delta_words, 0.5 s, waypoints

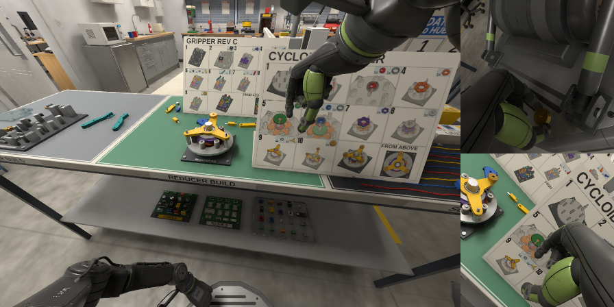R 131 149 276, 0 100 0, -11 0 99, 25, tips 15 19 124, 15 75 125, 7 44 74, -10 40 66, -21 39 59. L -119 916 70, 1 100 1, -86 0 51, 11, tips 15 -28 124, 15 -63 126, 7 -45 63, -10 -43 56, -22 -41 51. Base. Head 0 41. Camera 1201, 0 66 75, 100 0 0

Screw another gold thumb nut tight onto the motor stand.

R down 2 close 1t500501500i500501501m500500500r500500500l500500500 L up 122 close 11t501486496i502513496m500500500r500500500l500500500 B500500500 E501500
